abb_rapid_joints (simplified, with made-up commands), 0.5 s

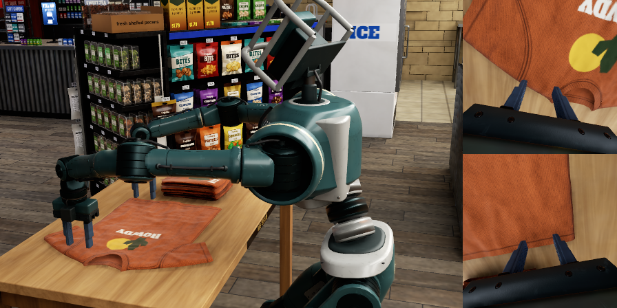R joints 87 24 -101 55 95 -79 -60, 605 -202 35, 0 0 -100, 100 0 0, 50. L joints 94 18 -115 52 -72 74 -60, 611 176 42, 0 -1 -100, -100 1 0, 50. Torso joints 289. Base. Camera -203 1334 688, 30 -91 -29, -95 -30 -2
T_ROB_R: MoveAbsJ [87.5,23.8,-100.6,54.7,95.1,-79.1,-59.5], v10, fine, tool0;
T_ROB_R: g_MoveTo 50.0;
T_ROB_L: MoveAbsJ [93.8,18.1,-114.7,51.9,-72.0,73.7,-60.2], v10, fine, tool0;
T_ROB_L: g_MoveTo 50.0;
Set_torso [289.1];
Set_base [0.0,0.0,0.0];

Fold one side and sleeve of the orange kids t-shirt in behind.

T_ROB_R: MoveAbsJ [86.0,23.8,-100.6,53.8,94.5,-77.8,-60.2], v40, fine, tool0;
T_ROB_L: MoveAbsJ [92.4,18.0,-114.9,51.9,-72.6,72.3,-59.9], v30, fine, tool0;
